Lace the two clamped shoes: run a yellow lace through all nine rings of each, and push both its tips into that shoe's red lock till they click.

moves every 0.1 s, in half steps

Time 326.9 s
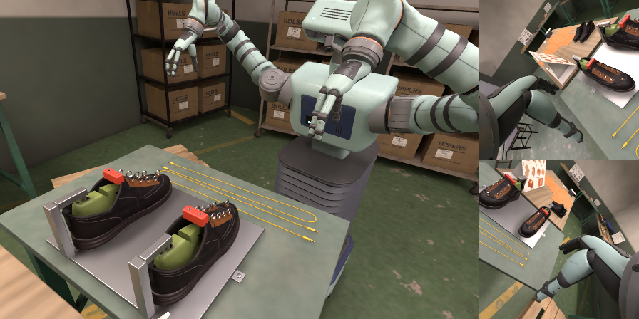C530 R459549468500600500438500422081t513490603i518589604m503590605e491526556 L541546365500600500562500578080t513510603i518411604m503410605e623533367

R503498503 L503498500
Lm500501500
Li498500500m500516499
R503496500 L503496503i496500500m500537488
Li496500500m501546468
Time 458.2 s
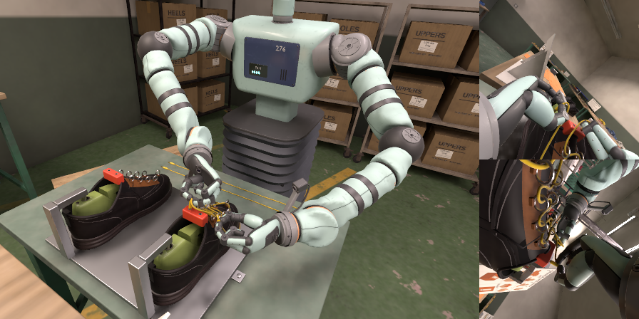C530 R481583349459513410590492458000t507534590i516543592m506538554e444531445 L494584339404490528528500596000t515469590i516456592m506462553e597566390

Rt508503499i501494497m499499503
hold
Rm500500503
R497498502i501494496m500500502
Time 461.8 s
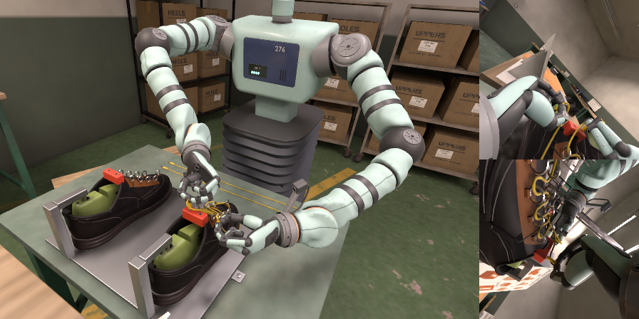C530 R480581349459514410590492458000t514533590i516542592m506536554e443528445 L494584339404490528528500596000t515469591i516456592m506462553e597566390

R500510504
R499512503m500501499
R499514503
R498516504t505518488i504483487
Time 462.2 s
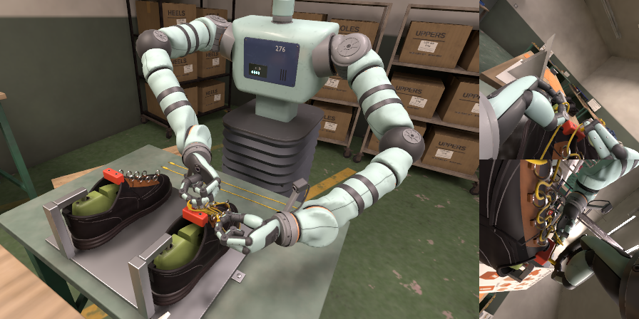C530 R481582349459513410590492458000t512534590i516542591m506538553e444530445 L494584339404490528528500596000t515469591i516456592m506462553e597566390

R498516504502500499500t505515490i504485489
R498516504t506515490m500500501
Rt507516489i504484487
Rt507516489
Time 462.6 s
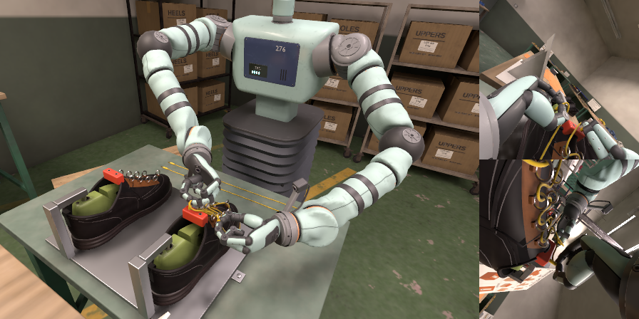C530 R481582349459513410590492458000t510535590i516542592m506538553e444531445 L494584339404490528528500596000t515469591i516456592m506462553e597566390

Rt507517488i504483486
hold
Rt508517488
R495512503i504482486
R495504503t507511492i503488490m500500502
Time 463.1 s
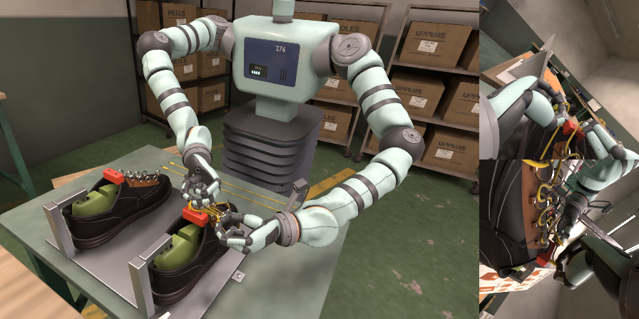C530 R481582349459514410590492458000t510536590i516543592m506538554e444531445 L494584339404490528528500596000t515469591i516456592m506462553e597566390

R497498502t505500498i500500497m500498504
R497494502t503492501i499509500m500499504e503492498
R498490508t504490502i499510501m500500503 L498494504
R507488519t505491502i499509501m500500502 L494486513500500507500
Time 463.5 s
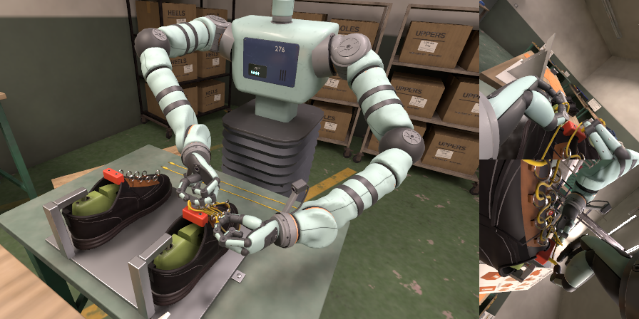C530 R480582350459514410590492458003t513529590i515551592m506537558e443529445 L493584339405489528528500596000t515469591i516456592m506462553e597566390

R512486532t503496500i500503500m500500505 L486478524500500512500
R501478546t501499500 L480474530500500516500
R486468552497500499500i500499500 L478476529500500516500
R482470545e470472520 L476482526501500509500
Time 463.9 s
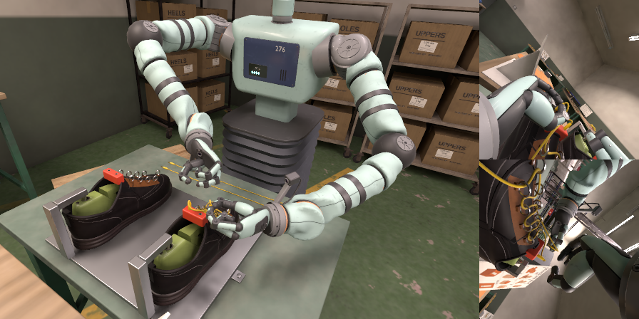C530 R480577359459514410590491458006t515526591i515553591m506536562e437525448 L489579344406479528528503596000t515469591i516456592m506462553e595571393

R484476532 L475494521
R491484517 L480498517
L482500513
L491498508
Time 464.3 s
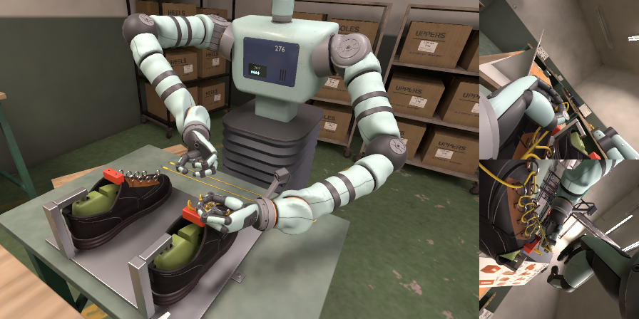C530 R479575362459513410590491458006t515526591i515552592m506536563e435521451 L485579347406479528528502596000t515469591i516456592m506462553e593573394

Lt502487493i503512492
hold
hold
hold
L499500503
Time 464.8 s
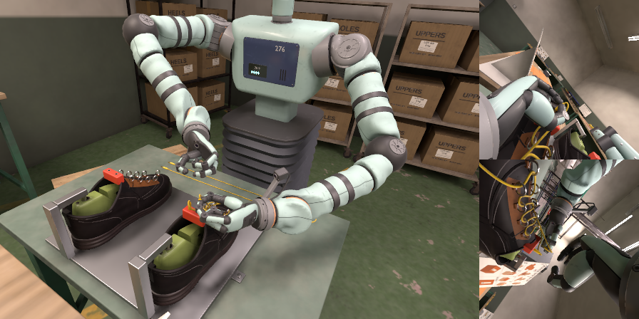C530 R479575362459513410590491458006t515526591i515552592m506536563e435521451 L485579347406479528528502596000t515469591i516456592m506462553e592573395

L498504504503500501500
L499504505504500500500
L500506504
L501506502
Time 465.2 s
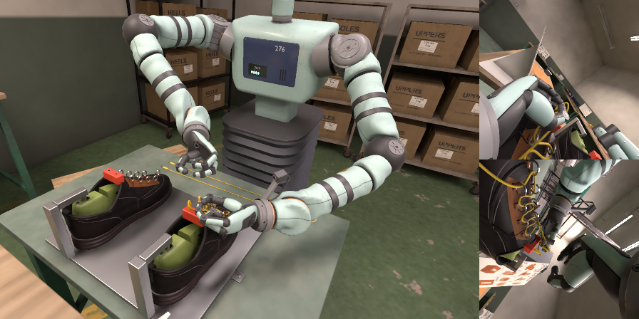C530 R479575362459513410590491458006t515526591i515552592m506536563e435521450 L485581348406478527528500596000t515469591i516456592m506462553e592574395

L501506502
L499504503
R499498503
hold
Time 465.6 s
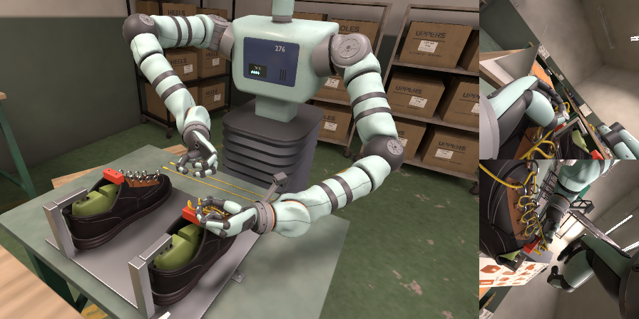C530 R479575362459513410590491458006t515526591i515552592m506536563e435521450 L485582347406478527528501596000t515469591i516456592m506462553e591574395

hold
L499504503t502484491i504515489
L499506503t503478484i505520482
L500508504t504477482i506522480
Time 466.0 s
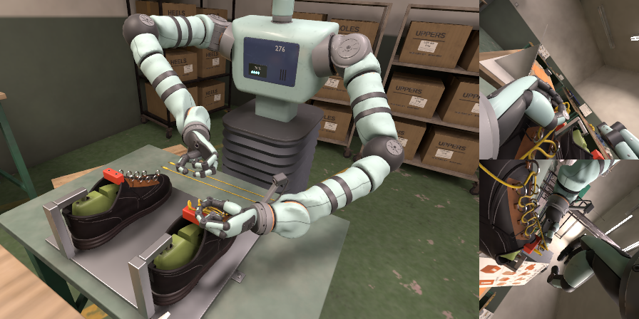C530 R479575362459513410590491458006t515526591i515552592m506536563e435521450 L485582347406478527528501596000t515469591i516456592m506462553e591574395

L500510504
L501512502t503477482
L501514502
L500516504
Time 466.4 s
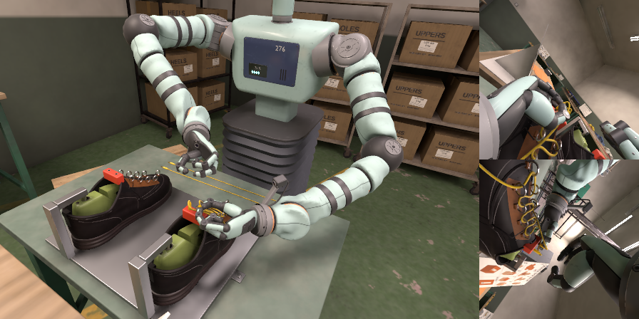C530 R479575362459513410590491458006t515526591i515552592m506536563e435521450 L485584347406478527528501596000t517468591i516456592m506462553e591574395

L500516504
hold
hold
hold
L499502503t501487492i503513491
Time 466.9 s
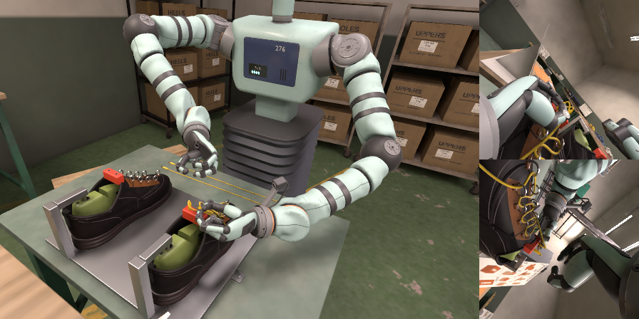C530 R479575362459513410590491458006t515526591i515552592m506536563e435521450 L485585347406478527528501596000t517468591i516456592m506462553e590574395

L499496503t500499500i500501500
L500492504t500501500i500499500
L499488505t500502500i500498500
L496482505t500502500i500498500
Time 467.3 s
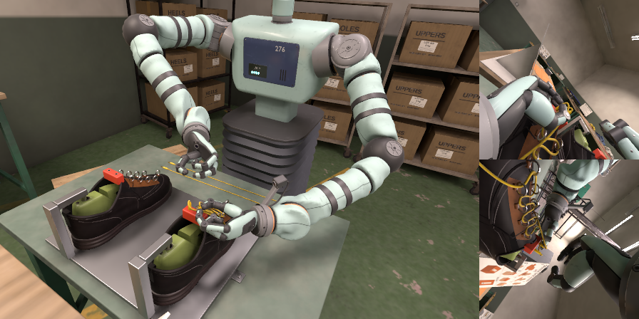C530 R479575362459513410590491458006t515526591i515552592m506536563e435521450 L485583347406478527528500596000t516470591i516454593m506462553e591574395

L496476505t500503500i499497500
L499482505t499506500i499493500m500501504
Lt499503499i499494499m500502506
Lm500502506
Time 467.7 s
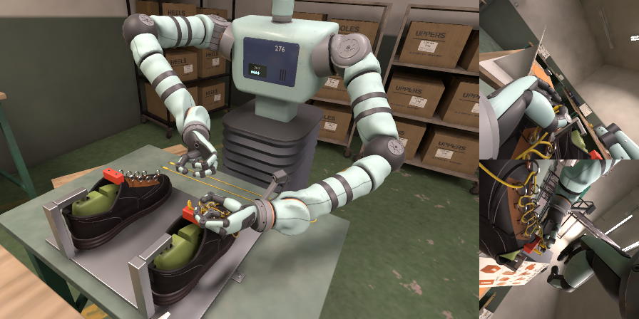C530 R479575362459513410590491458006t515526591i515552592m506536563e435521451 L484581348406478527528500596005t516474591i515449592m506463556e592574395

Lm499500505
Lm499499504
Lt499500500
hold
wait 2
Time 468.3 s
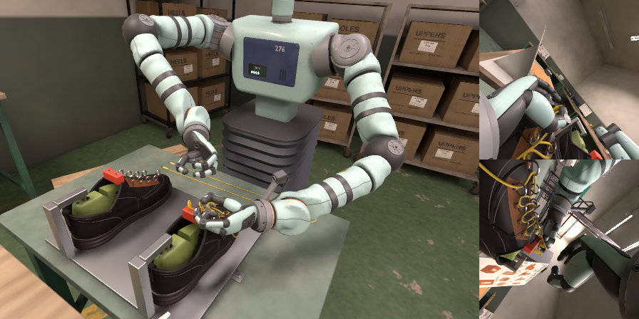C530 R479575362459513410590491458006t515526591i515552592m506536563e435521450 L484581348406478527528500596006t515474590i515447592m505463562e592574395

hold
L501498502
hold
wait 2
R507494519
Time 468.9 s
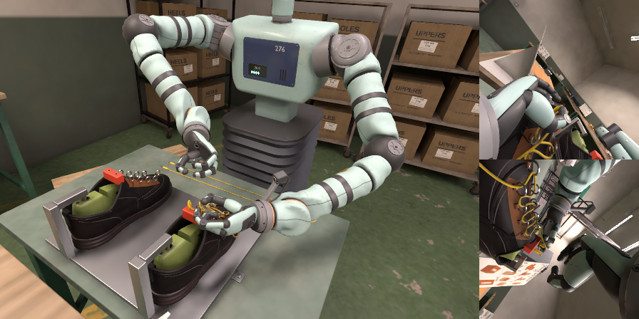C530 R479575362459513410590491458006t515526591i515552592m506536563e435521450 L485581347406478527528500596006t515474590i515447592m505463562e592574395

R515492538 L499494503
R520490546 L500490504
R519490549e492496507 L502490503
R515492547501504497500 L510496501
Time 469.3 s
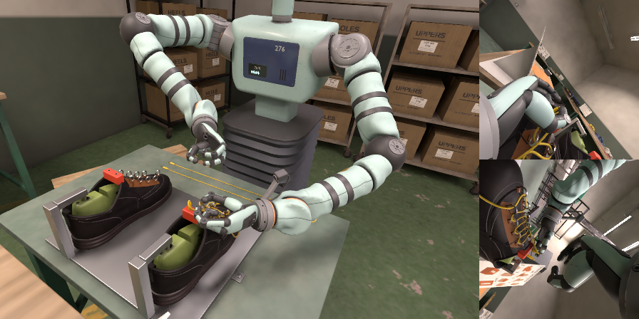C530 R483573372459514410590491458006t515526591i515552592m506536563e432521452 L485580347406478527528501596006t515474590i515447592m505463562e592574395

R511496542501508495500 L520500498
R502500536501518490500 L526502494
R492502530503526485500 L528500493499500498500
R488506528504530484500e497540502 L525488495498502492500
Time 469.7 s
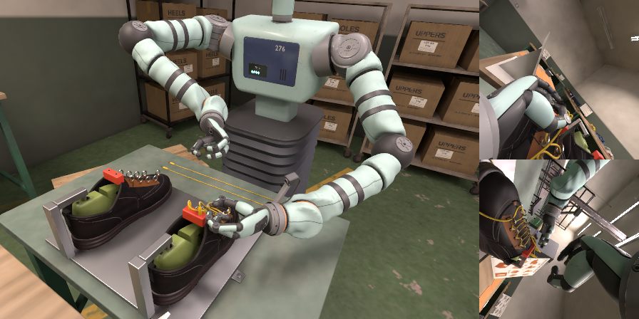C530 R482574380447520417581484444006t515526591i515552592m506536563e430526454 L491581346406480527528500596006t515474590i515447592m505463562e596572394

R487506529503532485500e499544503 L520474498496502489500
R487506529502532483500e499550505 L511464503493502483500
R487506529503532482500 L501456509491504480500
R486506527503532482500 L492466518492506479500
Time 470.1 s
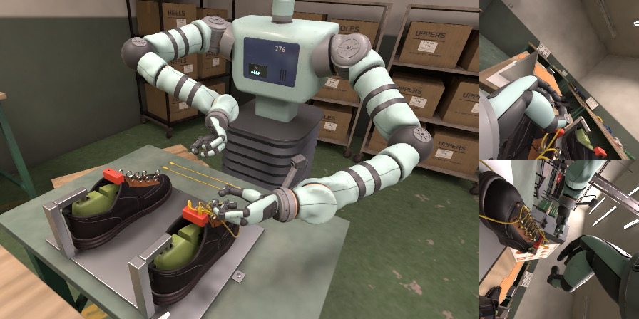C530 R479577386432531433563477426006t515526591i515552592m506536563e430536455 L492574346405494530530502595006t515474590i515447592m505463562e602565391

R486506527503530482500 L488478528492504479500
R486506527503530482500 L486490536491504480500
R484506528502532483500 L483498542491504480500
R484506528503532485500e513558514 L482500545491504480500
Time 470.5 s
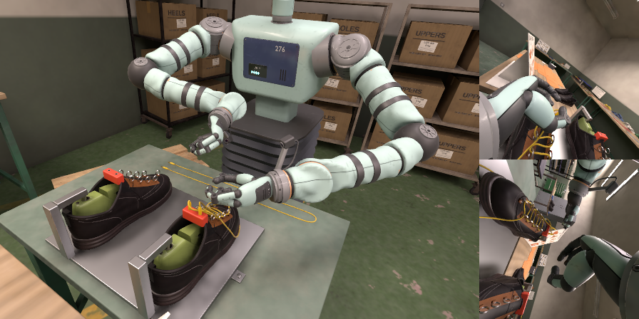C530 R476579391424541449543472414006t515526591i515552592m506536563e431550459 L490573353406508533533502594006t515474590i515447592m505463562e605563391

R485506525503532485500e517554513 L481502546492504479500
R486506524503532482500 L479500547491504477500
R485506525503530482500 L479502547491506477500
R483508526502530483500 L479502547492506479500
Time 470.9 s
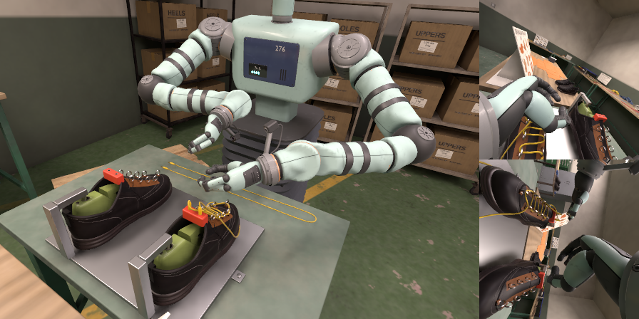C530 R471581398421554472514471405006t515526591i515552592m506536563e435563463 L485576364411528535537502593006t515474590i515447592m505463562e604564392

R483508526502532483500 L481500546492504479500
R483508526503532485500 L481500546490504478500
R484508523503530485500 L482502548490504478500
R484510523504530484500 L482502548492504479500
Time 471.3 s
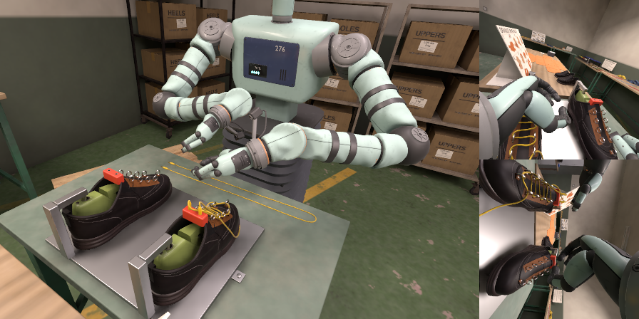C530 R468584403425565492487473404006t515526591i515552592m506536563e443578469 L481577374417545534540503592006t515474590i515447592m505463562e600565391

R483510526503530482500 L481502546492504479500e472486484
R479512531500522479500 L479502547491506477500
R473516537497512474500 L479502547491506477500
R470518543496506470500 L479502547491504477500
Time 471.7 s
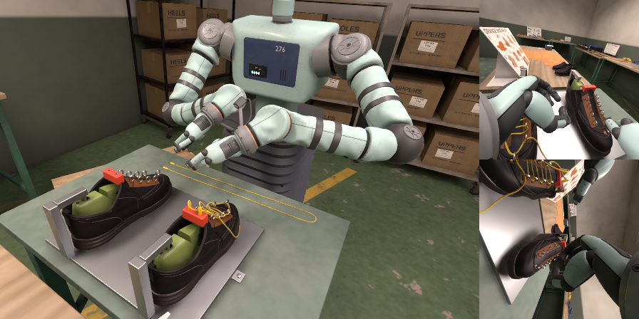C530 R463589411438579502469478407006t515526591i515552592m506536563e448587477 L477579383427560534543501590006t515474590i515447592m505463562e594563388

R467522547494502466500 L479502547491504480500
R466526545493502465500 L479502547492504479500
R468526544493502465500 L479502547491504477500
R468526544493502465500 L479504547491504477500
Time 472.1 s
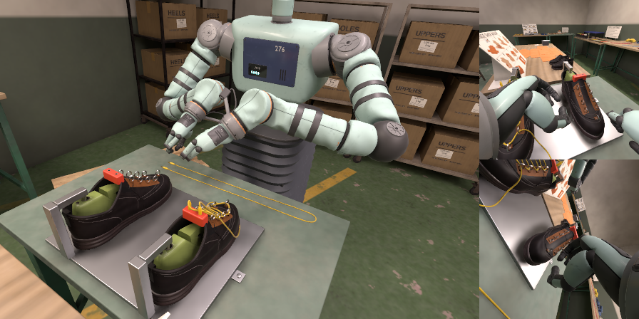C530 R457595420461592498463482409006t515526591i515552592m506536563e439589492 L472581393439573531546500589006t515474590i515447592m505463562e584561386

R468528544494502466500 L481504546492504479500
R467530542494502466500 L480504544492504479500
R467530542493502465500e443464589 L480506542492504479500
R468530544493502465500 L486512536491504477500
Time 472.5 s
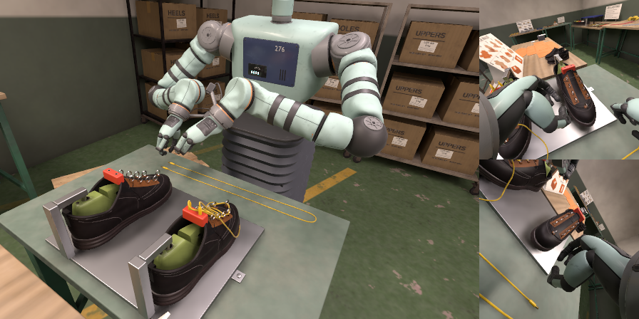C530 R450603429487599494458489410006t515526591i515552592m506536563e427584511 L468583402453584528548498588006t515474590i515447592m505463562e571559385

R470530543493500465500 L488520528491504477500
R470530543493500465500 L491528517492504479500
R469530541493502465500 L496536509492504479500
R470530540493502465500 L497540506493504483500
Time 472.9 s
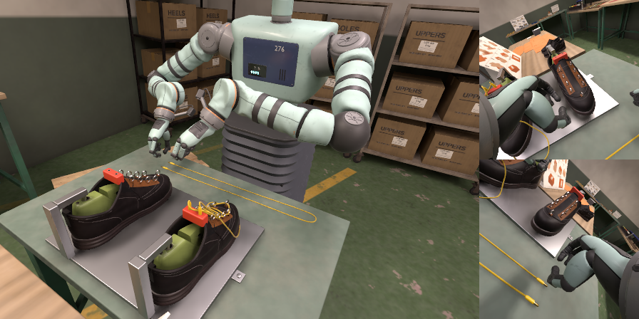C530 R443610439514598489455496411006t515526591i515552592m506536563e421575532 L467591405468592524550495586006t515474590i515447592m505463562e563557387

R474530536493502467500 L497538506495504487500
R488530523494500478500 L498530504e485502506
R501530509498500489500 L498518504499500498500
R505518501
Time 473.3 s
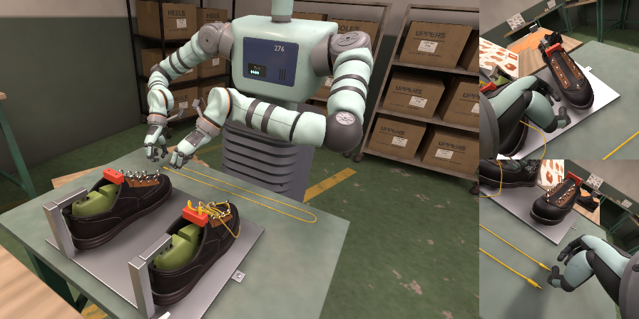C530 R441616443528595486454500411006t515526591i515552592m506536563e421571542 L466597406473594522551494586006t515474590i515447592m505463562e560558388

L503500501
hold
hold
hold
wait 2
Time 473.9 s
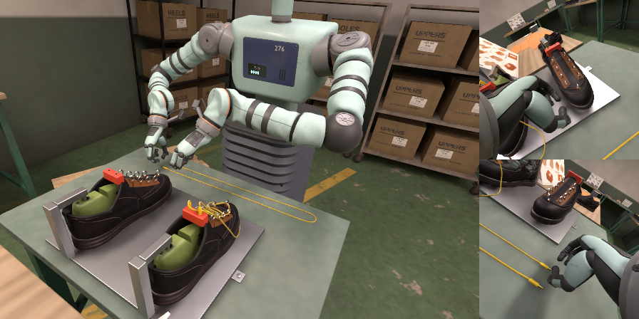C530 R441617443528595486454501411006t515526591i515552592m506536563e422571542 L466597406473594522551494586006t515474590i515447592m505463562e559559388

R504496500 L504496500
R506496499
hold
hold
hold
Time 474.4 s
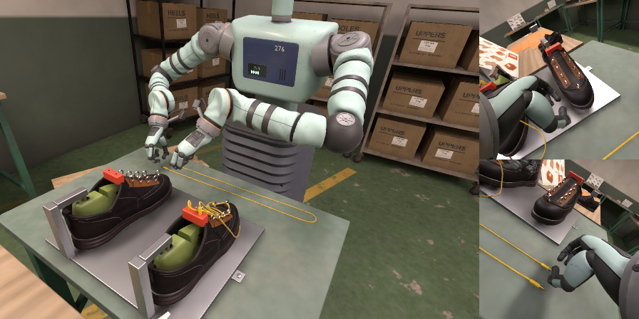C530 R442617442528595486454501411006t515526591i515552592m506536563e422572542 L466597406473594522551494586006t515474590i515447592m505463562e560559388

R504514500
R508532498
R508530498498502501500
R504522500t500502500i500497500
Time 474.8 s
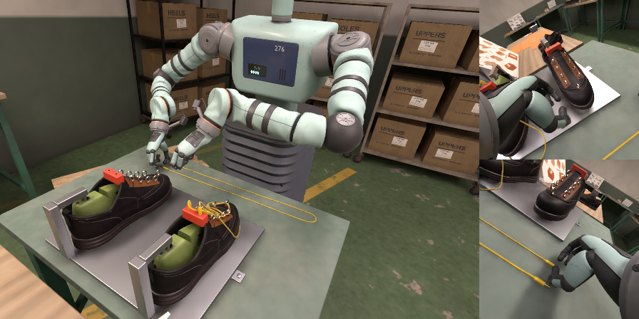C530 R442623442527595486454500411006t515526591i515552592m506536563e425575541 L466597406473594522551494586006t515474590i515447592m505463562e560559388

R503512501500500500500t500504500i500495500
R503504501t500504500
Ri501495500
Rt500502500i501495500 L502498499
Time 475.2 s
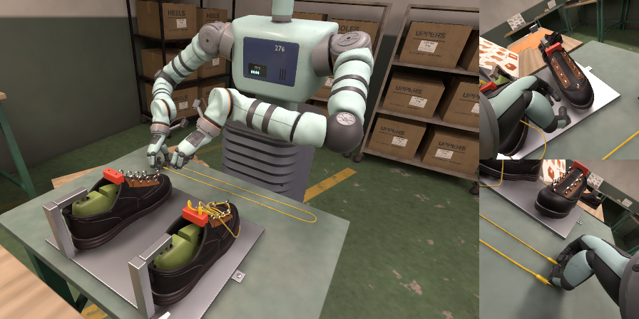C530 R443624442527595486454500411000t515530590i515547591m506536563e425576541 L466597406473594522551495586006t515474590i515447592m505463562e560559388

Rt499503500
Ri500497500
Rt499500500i500499500
Rt500502499i500497498m500500498
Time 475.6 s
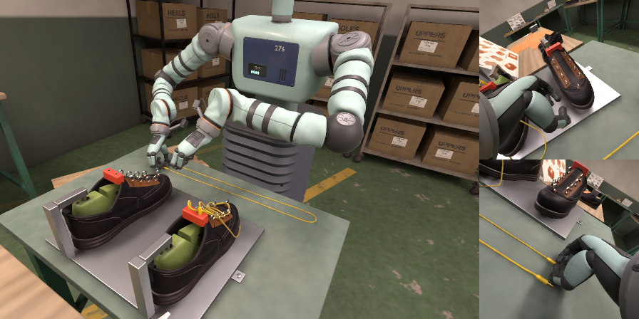C530 R443624442527595486454500411000t515531590i516544592m506536563e425576541 L466597406473594522551494586006t515474590i515447592m505463562e560559388

Rm500500497
Rt500503499i500496499
R501496502t500504498i501496498m500500497
R501478502496500505500
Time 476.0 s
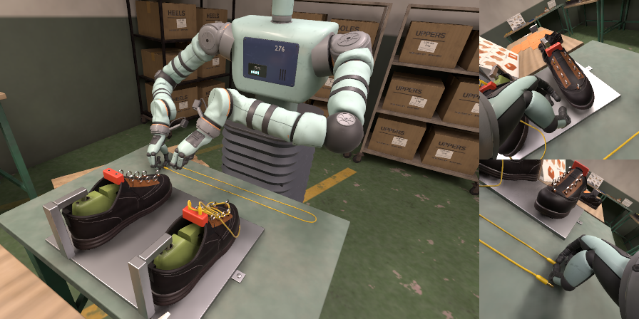C530 R443624442527595486454500411000t515531590i516544591m506536559e425576541 L466597406473594522551494586006t515474590i515447592m505463562e560559388

R504458500489500509500t500506498i501495497m500500497
R510450490484500512500t500504499i500496498
R516452479480500517500t500503499i500497499m500500497
R520460467474500520500
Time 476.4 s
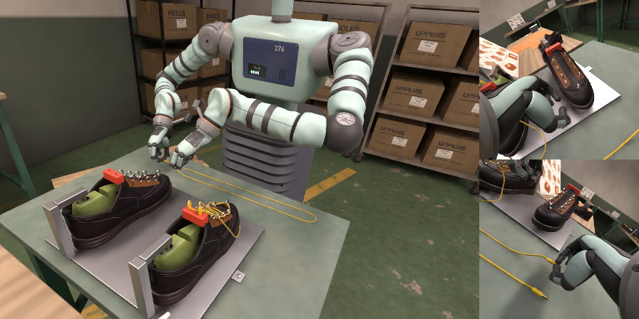C530 R444615439519595475455486412000t515531590i516544592m506537556e427577543 L466597406473594522551494586006t515474590i515447592m505463562e560559388

R524466458471500522500m500501499
R525470455470500524500t501504498i501496497
R525472455470500524500m500501499
R525472455469498523500t501505498i501495497
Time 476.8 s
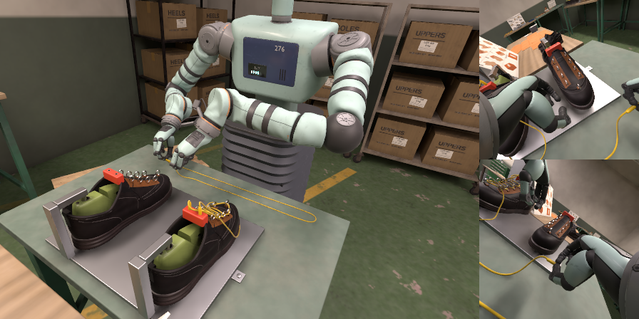C530 R448609429503589455459459418000t515531590i516544592m506538555e438588539 L466597406473594522551494586006t515474590i515447592m505463562e560559388

R525472455471498522500t501506497m500500498e540534474
R525474455472500523500i501494496e541534471
R525472455470500524500i501495497e545532469
R528476456474500520500i501494496e545530469
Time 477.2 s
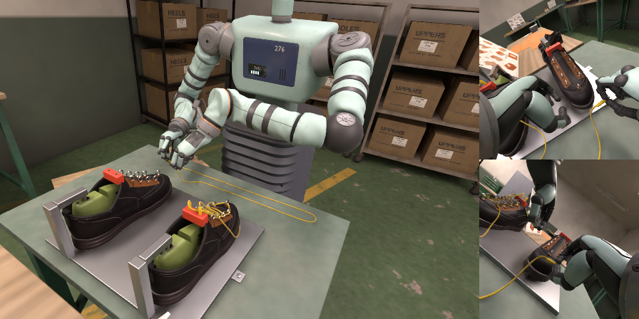C530 R453603418489576436469436429000t515531590i516544592m506538553e447595534 L466597406473594522551494586006t515474590i515447592m505463562e560559388

R530482460479500515500t501507496e543526466
R529490467t500505498i501496498
R527494475t500503499i501497499
R518494487498500501500m500500501
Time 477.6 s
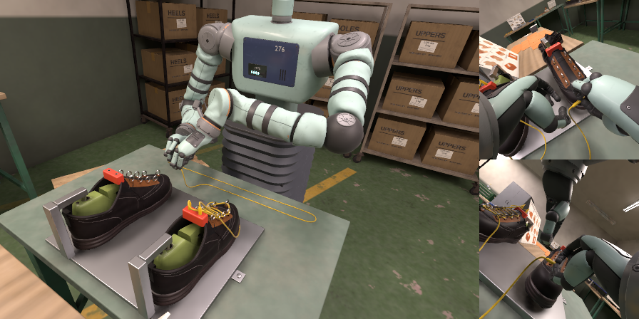C530 R459600410484569429474428436000t515531591i516544592m506538553e454600527 L466597406473594522551494586006t515474590i515447592m505463562e560559388

Ri500497498m500500502
hold
hold
R501498502
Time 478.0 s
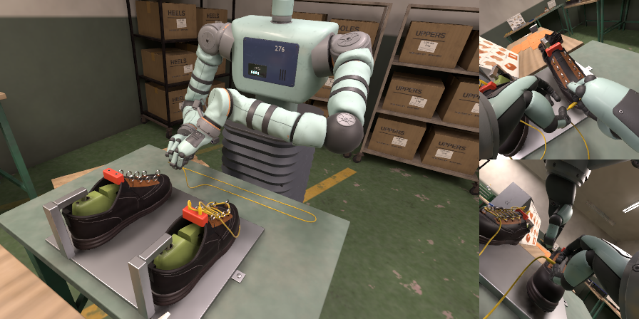C530 R459600409483568429474427436000t515531591i516544592m506537555e455600526 L466597406473594522551494586006t515474590i515447592m505463562e560559388

hold
hold
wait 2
R501498502
hold
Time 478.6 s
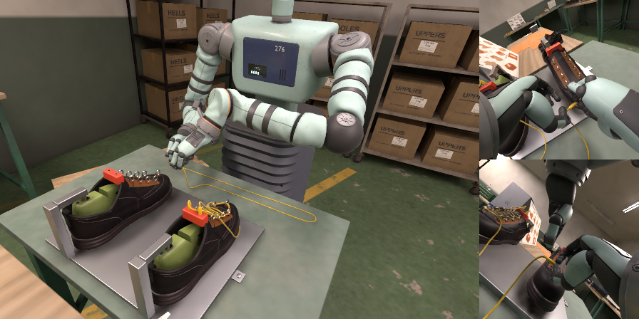C530 R459600409484568429474428436000t515531591i516544592m506537555e455600526 L466597406473594522551494586006t515474590i515447592m505463562e560559388

R501498502
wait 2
L498508508
L492520514
L494520513
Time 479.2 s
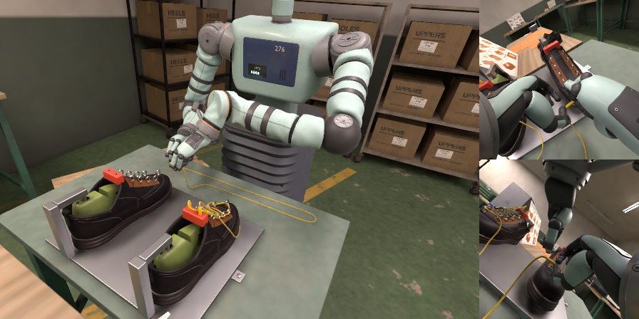C530 R459600409483568429474428436000t515531591i516544592m506537555e455600526 L466599407473594522551494586006t515474590i515447592m505463562e559560389

L495514507
L498506504
Lt500498500i500503500
Lt500495500i501505500
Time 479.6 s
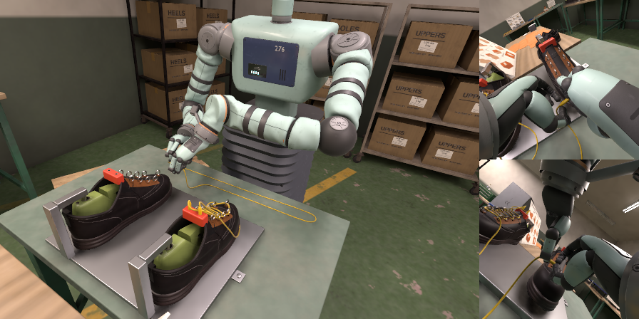C530 R459600409484568429474428436000t515531591i516544592m506537555e455600526 L464602408473594522551494586006t515474590i515447592m505463562e558562390

L501496502t500496500i501505500
Lt500497500i501505500
Lt500498500i500505500
Lt500497500i500505499
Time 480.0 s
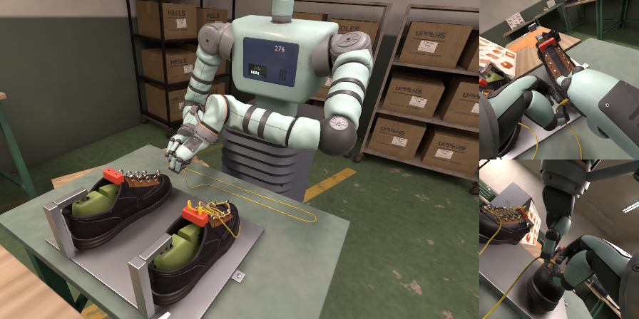C530 R459600409484568429474428436000t515531591i516544592m506537555e455600526 L464602408473594522551494586000t514470590i516453592m505463562e558562390

L501498502t500500499i500502498
Lt501494497i501507496m500500498
Lt502489494i503511493m500500497
Lt502488494i503512493
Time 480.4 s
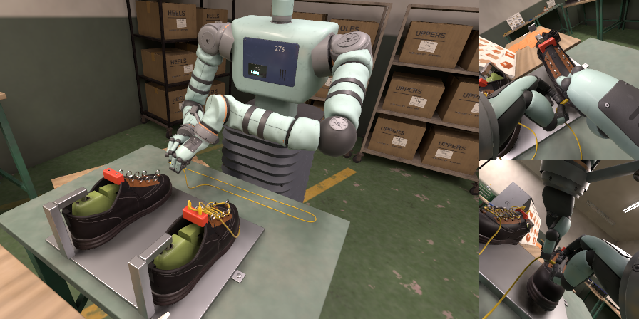C530 R459600409483568429474428436000t515531591i516544592m506537555e455600526 L464602408473594522551494586000t515469590i516456591m505463560e558562390

Rt500502499i500499500 L501496502m500500497
R501498502t500501500i500499500 L499496503
R499498503t500499500i500501500 Lm500500497
Rt500498500i500502500 Lt502488494
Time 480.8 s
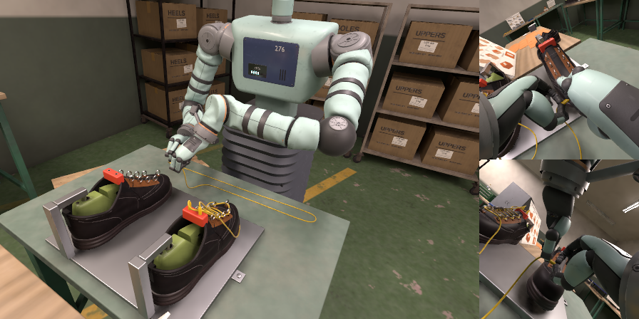C530 R459600410484568429474428436000t515531591i516544592m506537555e455600527 L464602408473594522551494586000t515468590i516456591m505463557e557562390

R500498496502498503500t500497500i499503500 L498498497501498502500
R494498482507492508500t500497500i499503500 L494502485507494508500m500500498
R486498476512486512500t500495500i499507500m500500502 L492504475512490512500t501492495i502509495m500500498
R480494477515482514500t500497500m500499504 L490506471513486514500t501495497i501505497m500500498
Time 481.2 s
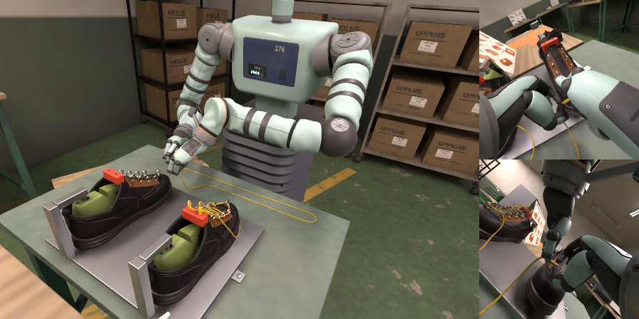C530 R458601407484570431479429433002t515527591i515547592m506538555e448598523 L463603406469592525548493587000t515468590i516456591m505463555e559563391

R475488480517478518500t500499500m499499506 L487506470513484514500m500499498
R473486481517476518500t500501500 L487506470514486515500
R474484478519476517500m500500503 L489506469514486515500
R475482477519478517500 L489506469514486515500
